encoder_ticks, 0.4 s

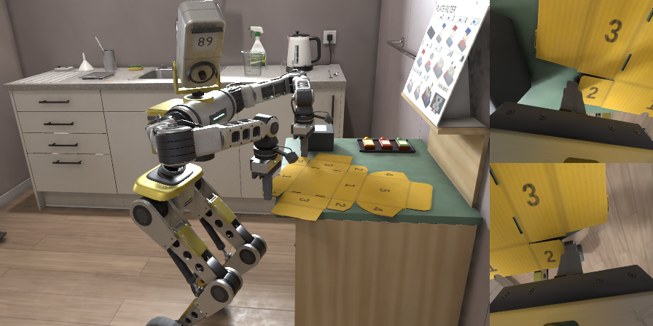R joints 108 51 -102 125 -81 85 -108, 355 -175 818, 2 0 -100, 1 -100 0, 0. L joints 101 54 -95 125 -83 90 -109, 354 187 817, 2 1 -100, 0 -100 -1, 0. Torso joints 236. Base. Camera 757 -1172 1348, -40 84 -37, 91 41 -4
3277,2631,882,3470,1127,3012,816,0,3201,2661,967,3473,1102,3068,810,0,236,0,0,2048

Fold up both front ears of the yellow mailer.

3267,2642,898,3467,1142,2991,806,0,3193,2676,982,3474,1114,3043,799,0,236,0,0,2048
